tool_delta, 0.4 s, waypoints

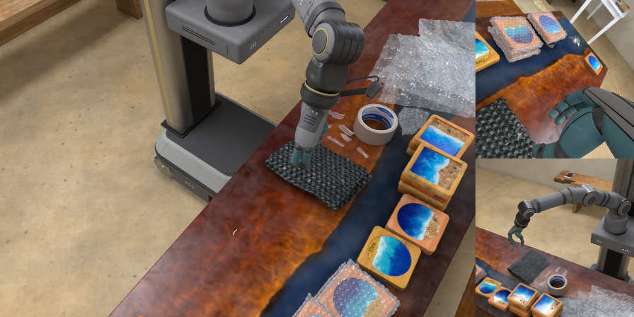R 136 597 455, 15 97 21, -53 25 -81, 39, tips 13 13 104, 18 65 105, 4 65 105. Camera 1495, 0 80 59, 100 0 0

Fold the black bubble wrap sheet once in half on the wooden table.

done
